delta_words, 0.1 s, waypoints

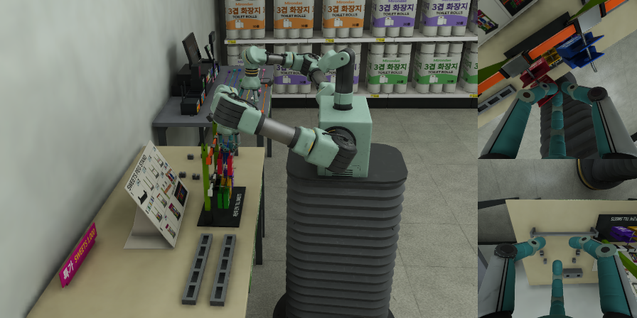R 30 738 2085, -5 100 -4, -57 -6 -82, 44, tips 0 -30 147, 26 15 147, -26 15 146. L -60 765 1672, 3 98 21, 9 -21 97, 6, tips 0 16 147, 8 -4 147, -7 -4 147. Base. Camera 1052, -1 44 90, 100 3 0

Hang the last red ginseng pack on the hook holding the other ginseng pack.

R right 0 tipaway 1 open 1t500499499i500500500m500500500 L right 1 up 1 near 1 close 3t500501500i499500500m500500499 B500500500
